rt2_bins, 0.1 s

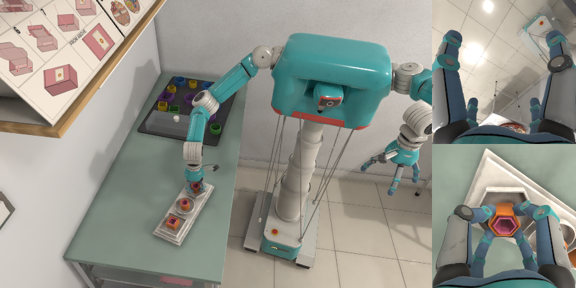R 475 -431 901, 0 1 -100, 94 -35 0, 33, tips 0 -23 123, 24 0 123, 0 24 123, -23 0 123. L 474 213 1223, 0 0 -100, 0 -100 0, 126, tips 0 73 123, 73 0 123, 0 -73 123, -73 0 123. Base. Camera 1215 -106 1929, -69 -22 -69, -31 95 1

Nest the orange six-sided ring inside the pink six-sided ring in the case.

0 128 128 128 128 128 128 218 128 126 129 131 128 130 128 132 130 125 128 130 128 128 128 128 128 128 0 128 128 128 128 128 128 128 128 128 128 128 128 128 128 128
